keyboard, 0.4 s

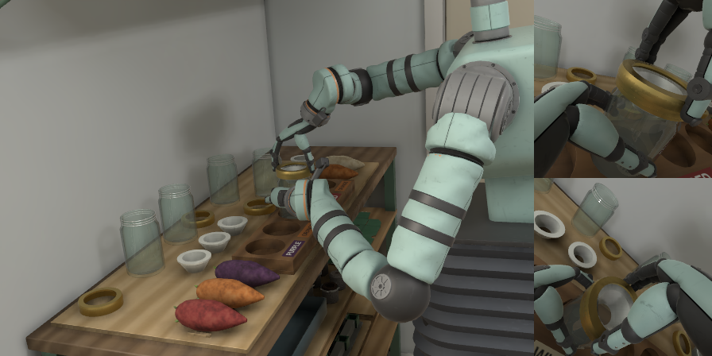R 23 396 1328, 0 100 -1, -89 0 46, 71, tips 11 -2 105, 18 82 105, 3 82 105. L 19 465 1323, 33 41 85, 93 0 -36, 72, tips 12 3 105, 17 -83 106, 3 -80 105. Base. Camera 539, -3 30 95, 100 9 0

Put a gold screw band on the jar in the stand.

R> a1 r2 w2 e1 z4 thumb -2 -16 -2 index 1 14 -1 middle -1 8 0 L> x16
